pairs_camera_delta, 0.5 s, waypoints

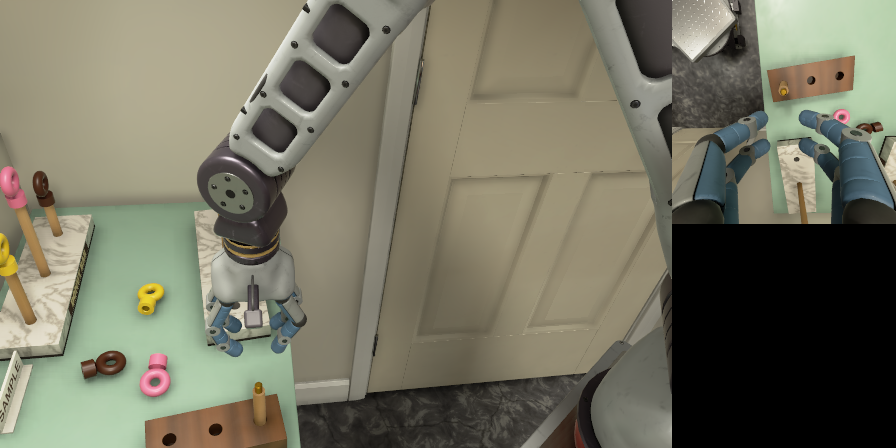R -100 136 728, -6 75 66, -99 5 -14, 34, tips 18 -25 147, 18 25 146, -18 25 147, -18 -25 147. Base. Camera 758, 6 -75 -66

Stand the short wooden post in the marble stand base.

position x=+3 y=+36 z=+5 rotation rx=+0.0 ry=-0.1 rz=-0.5 grip=+1 thumb thumb_x=+0 thumb_y=+0 thumb_z=+0 index index_x=+0 index_y=+0 index_z=+0 middle middle_x=+0 middle_y=+0 middle_z=+0 ring ring_x=+0 ring_y=+0 ring_z=+0 | base forward=+0 left=+0 turn_left=+0.0
